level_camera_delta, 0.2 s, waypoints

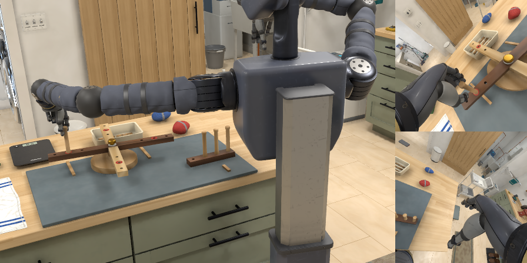R 204 418 1817, 0 100 0, -16 0 99, 96, tips 15 -12 123, 21 106 124, 4 106 125, -13 107 122, -28 104 102. L -527 686 1730, 3 100 3, 6 3 -100, 26, tips 15 -26 124, 24 -67 125, 6 -68 125, -10 -41 64, -22 -40 57. Base. Camera 1771, -2 38 92, 100 5 0

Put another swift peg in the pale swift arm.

R500500500 L506478501500499500501t500500500i500500500m500500500r500499501l500500501 B500500500
